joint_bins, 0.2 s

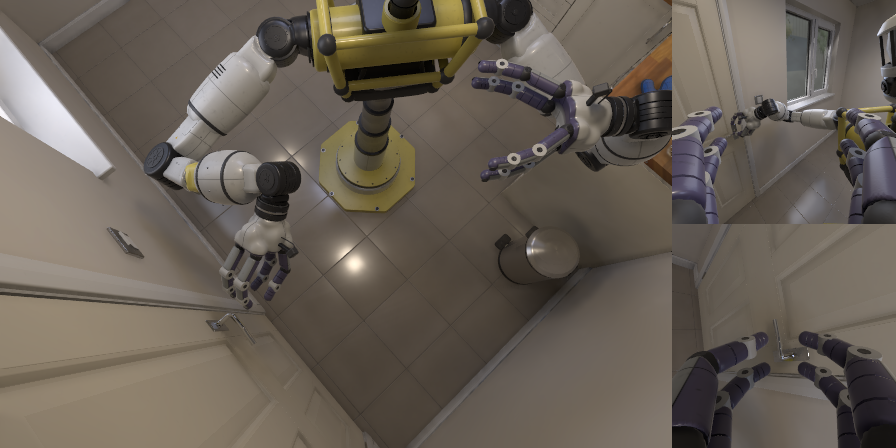R joints 66 52 -43 127 -148 111 -87, 763 -497 1121, 75 -37 -55, 25 -62 74, 49, tips 29 -37 235, 29 37 234, -29 37 234, -29 -37 234. L joints 66 34 -15 116 -56 70 -104, 483 112 1436, -12 -99 -7, -99 13 -4, 202, tips 29 117 235, 29 -117 234, -29 -117 234, -29 117 234. Torso joints 560. Camera 870 -263 2232, -24 2 -97, 12 99 -1

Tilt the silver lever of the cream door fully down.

142 123 107 118 126 137 130 62 128 128 128 128 128 128 128 128 128 128 128 128 127 128 128 128 128 128 128 255 128 128 128 128 128 128 128 128 128 128 128 128 129
